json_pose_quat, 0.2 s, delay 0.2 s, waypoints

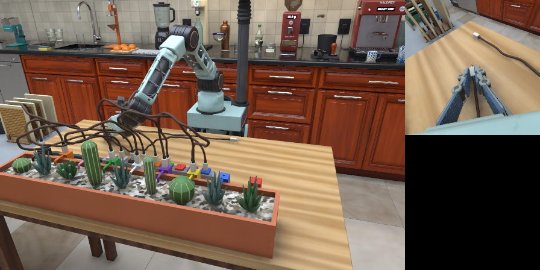R 488 -291 22, -39 -72 -57, -88 48 0, 12. Base. Camera 1403 370 508, -87 -26 -42, -28 96 -2
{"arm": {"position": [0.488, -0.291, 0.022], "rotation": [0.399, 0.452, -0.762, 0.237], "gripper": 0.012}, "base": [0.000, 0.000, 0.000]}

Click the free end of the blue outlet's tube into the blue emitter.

{"arm": {"position": [0.490, -0.289, 0.037], "rotation": [0.402, 0.448, -0.763, 0.237], "gripper": 0.000}}
